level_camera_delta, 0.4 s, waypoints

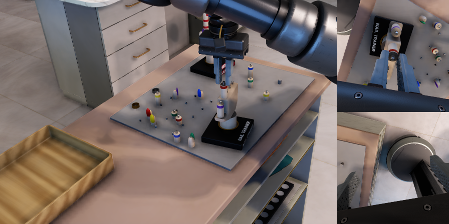R 550 448 1175, 0 100 0, 98 0 -21, 110. L 98 501 878, 0 100 0, -91 0 42, 15. Camera 708, -5 56 83, 100 8 0

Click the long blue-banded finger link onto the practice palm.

R500500500 L517486543500500500503
